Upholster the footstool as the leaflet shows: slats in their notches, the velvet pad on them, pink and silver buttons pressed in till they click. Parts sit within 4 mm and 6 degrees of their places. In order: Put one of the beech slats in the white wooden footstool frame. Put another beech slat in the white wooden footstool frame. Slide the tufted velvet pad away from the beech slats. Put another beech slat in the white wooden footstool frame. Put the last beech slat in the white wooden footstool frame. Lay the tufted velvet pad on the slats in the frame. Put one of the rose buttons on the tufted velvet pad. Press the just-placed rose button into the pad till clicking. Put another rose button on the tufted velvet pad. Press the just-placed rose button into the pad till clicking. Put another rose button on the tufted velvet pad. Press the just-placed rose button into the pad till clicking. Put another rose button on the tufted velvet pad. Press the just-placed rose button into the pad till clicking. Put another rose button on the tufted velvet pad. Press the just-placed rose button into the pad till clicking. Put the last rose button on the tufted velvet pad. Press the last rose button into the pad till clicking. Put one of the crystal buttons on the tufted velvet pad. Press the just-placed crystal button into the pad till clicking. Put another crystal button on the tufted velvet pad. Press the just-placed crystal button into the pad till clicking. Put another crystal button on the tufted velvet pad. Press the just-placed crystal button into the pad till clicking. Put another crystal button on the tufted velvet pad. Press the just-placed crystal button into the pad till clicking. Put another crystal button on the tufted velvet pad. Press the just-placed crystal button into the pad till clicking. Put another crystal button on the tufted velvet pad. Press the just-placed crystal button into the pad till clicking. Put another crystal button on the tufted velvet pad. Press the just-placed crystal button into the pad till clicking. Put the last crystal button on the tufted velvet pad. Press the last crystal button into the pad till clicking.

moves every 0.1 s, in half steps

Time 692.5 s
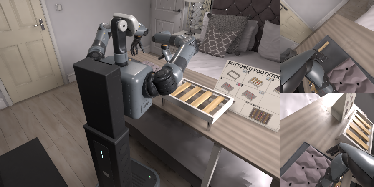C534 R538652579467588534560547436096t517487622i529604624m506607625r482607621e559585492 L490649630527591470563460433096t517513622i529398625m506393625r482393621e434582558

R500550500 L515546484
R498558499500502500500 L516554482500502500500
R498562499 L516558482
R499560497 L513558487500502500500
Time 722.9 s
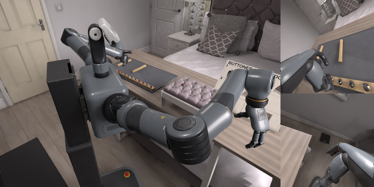C534 R598628381484590541535544417096t517487622i529602625m506607624r482607621e524581326 L458661600500600499491499400015t517475608i526432609m506456575r487460566e388580523

L414514563502476501500
L412516562501478503500
L412516562500482500500
L412516562500484500500e503508509
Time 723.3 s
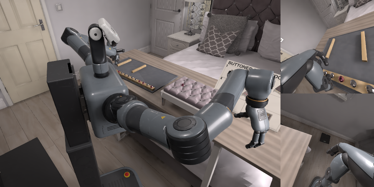C534 R599628381484590541535544417096t517487622i529602625m506607624r482607621e524581326 L438665615500600499506499400015t517475608i526432609m506456575r487460566e389579524

L414516563502486501500
L416522560
L425528554
L447536537
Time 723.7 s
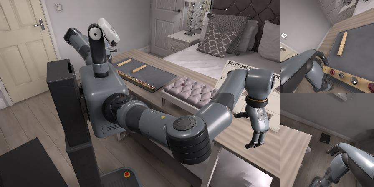C534 R599628381484590541535544417096t517487622i529602625m506607624r482607621e524581326 L421671627500600499511499401015t517475608i526432609m506456575r487460566e392581528

L474540519
L491528506
L499510502
L500502500
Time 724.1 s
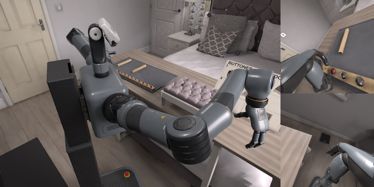C534 R599628381484590541535544417096t517487622i529602625m506607624r482607621e524581326 L419676629500600500511500401015t517475608i526432609m506456575r487460566e394582531

hold
hold
hold
L505514503
L507526507497498501500
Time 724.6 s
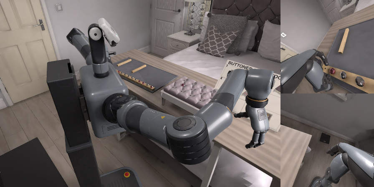C534 R599628381484590541535544417096t517487622i529602625m506607624r482607621e524581326 L419677629500600500511500401015t517475608i526432609m506456575r487460566e395583532

L506530506
L502528501
L500522500
L499516497
